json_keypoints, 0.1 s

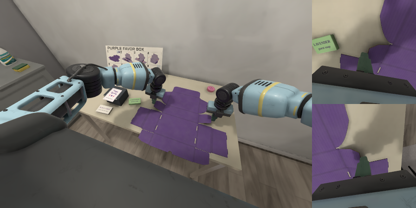R 588 -178 48, 2 -11 -99, -1 -99 11, 0. L 591 198 49, 0 11 -99, -1 -99 -11, 0. Base. Head 20 50. Camera 164 27 572, 60 22 -77, 34 -94 0
{"right": {"points": [586.4, -165.3, 167.2, 588.3, -168.1, 46.9, 588.2, -188.0, 49.0]}, "left": {"points": [590.5, 184.2, 167.8, 590.9, 187.6, 47.4, 591.1, 207.5, 49.6]}, "base": [0.0, 0.0, 0.000], "head": [0.351, 0.871]}

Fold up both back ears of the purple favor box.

{"right": {"points": [585.4, -166.0, 166.5, 587.6, -166.3, 46.0, 587.5, -186.6, 47.8]}, "left": {"points": [590.2, 185.6, 167.1, 590.6, 185.7, 46.7, 590.8, 205.6, 48.4]}, "base": [0.0, 0.1, 0.000]}
